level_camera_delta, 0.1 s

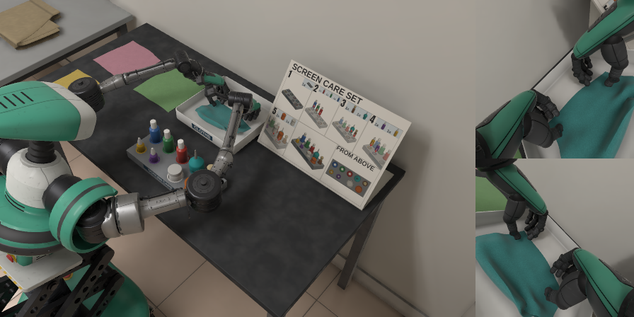R 20 1104 1155, -9 99 4, 36 -1 93, 28, tips 15 25 124, 21 68 125, 4 68 125, -13 69 122, -28 71 110. L -67 1105 1252, 6 99 -11, -89 0 -46, 17, tips 16 -35 123, 21 -65 124, 4 -69 124, -12 -66 122, -28 -68 109. Base. Camera 1124, 1 75 66, 100 -1 0

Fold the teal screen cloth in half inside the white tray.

R501502499500500500496t500505499i500497499m500499500r500495500l500495500 L499502501500500500484t501487495i500507498m500505499r500501500l500501500 B500500500
